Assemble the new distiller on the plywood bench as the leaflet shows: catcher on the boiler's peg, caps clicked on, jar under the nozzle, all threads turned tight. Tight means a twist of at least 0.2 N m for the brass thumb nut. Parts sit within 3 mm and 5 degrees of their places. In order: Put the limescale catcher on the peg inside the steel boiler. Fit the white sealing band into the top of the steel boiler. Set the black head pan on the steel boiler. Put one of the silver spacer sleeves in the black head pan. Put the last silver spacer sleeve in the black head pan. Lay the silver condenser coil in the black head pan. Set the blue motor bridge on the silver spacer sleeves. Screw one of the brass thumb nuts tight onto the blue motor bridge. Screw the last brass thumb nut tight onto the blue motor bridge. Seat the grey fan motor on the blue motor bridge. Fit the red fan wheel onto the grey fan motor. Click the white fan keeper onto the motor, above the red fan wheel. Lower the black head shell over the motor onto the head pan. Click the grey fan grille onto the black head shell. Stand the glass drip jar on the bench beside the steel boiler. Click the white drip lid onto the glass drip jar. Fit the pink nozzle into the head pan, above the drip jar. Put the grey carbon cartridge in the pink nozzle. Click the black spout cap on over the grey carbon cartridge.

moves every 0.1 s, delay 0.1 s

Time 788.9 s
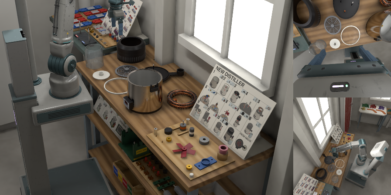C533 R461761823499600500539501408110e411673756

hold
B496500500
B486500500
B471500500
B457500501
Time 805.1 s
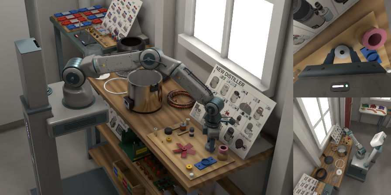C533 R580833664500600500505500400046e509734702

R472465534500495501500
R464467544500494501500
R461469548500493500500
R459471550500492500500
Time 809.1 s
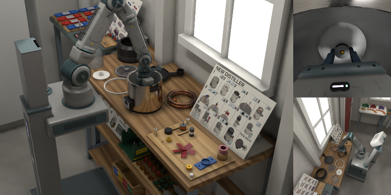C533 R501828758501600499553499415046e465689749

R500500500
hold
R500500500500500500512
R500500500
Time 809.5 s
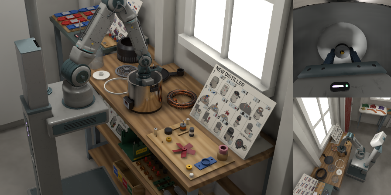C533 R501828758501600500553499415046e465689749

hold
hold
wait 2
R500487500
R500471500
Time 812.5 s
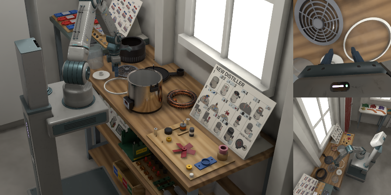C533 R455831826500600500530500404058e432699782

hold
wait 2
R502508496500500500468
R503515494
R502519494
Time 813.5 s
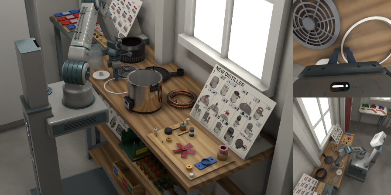C533 R456839824500600500530500404026e435703786

hold
R500500500500500500474
hold
hold
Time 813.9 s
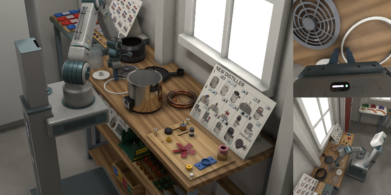C533 R456839824500600500530500404005e435703786

hold
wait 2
R500486500
R500471499
R500453499
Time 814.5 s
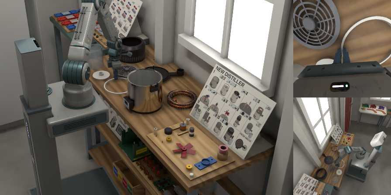C533 R456838824500600500530500404005e435702785

R501442498
R505436494
R508436488
R513437483
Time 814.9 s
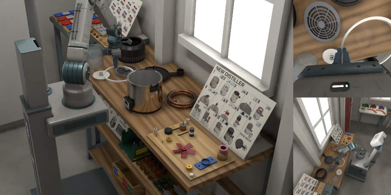C533 R457812822500600500530500405005e429686767

R516438481
R518440478
R519444476
R522459473
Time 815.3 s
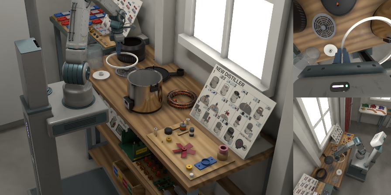C533 R464787814500600500530500405005e428676749

R525477469
R530501463
R534517458500501500500
R538517453
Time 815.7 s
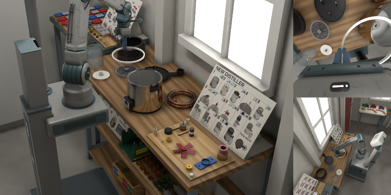C533 R475780801500600500530500405005e431674741

R540508451
R536503454
R530505462
R519512477
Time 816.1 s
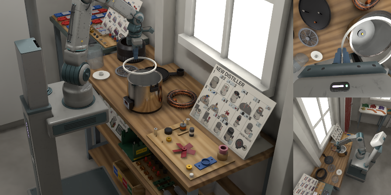C533 R491784782500600501529501404005e435674737

R509518489
R502514497
hold
hold
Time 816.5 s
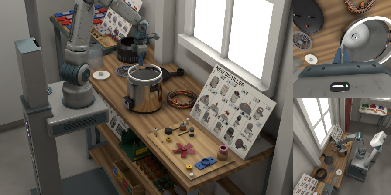C533 R494790778500600500529500404005e437675739

hold
hold
R499507500499500500500
R499514500e503504512
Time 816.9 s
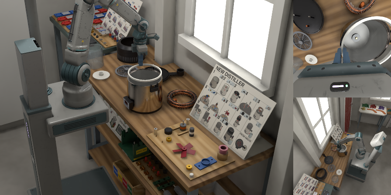C533 R494790778500600500529500404005e438675740

R499515501
R499510501
R499507499
R500506499
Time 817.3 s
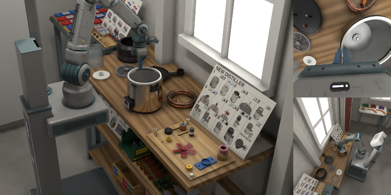C533 R494795778500600500529500404005e439676743

R501504500
hold
R500500500
hold
R500500500500500500511
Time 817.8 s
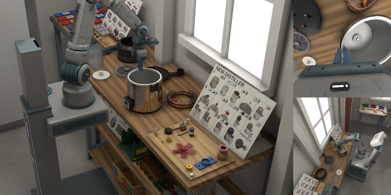C533 R494796778500600500529500404005e439677744

hold
hold
hold
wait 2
R500488501500498500540
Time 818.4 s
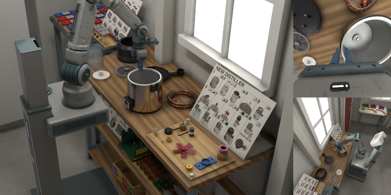C533 R494796778500600500529500404016e439677744

R501476503500494500540
R503476509500485500540
R506485516500475500540
R508497521500469500527
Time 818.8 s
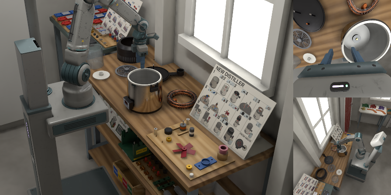C533 R495789780500600500543500410088e438676741

R508503522500467500500
R508507521500466500500
R508508522500466500500
R508509522500466500500
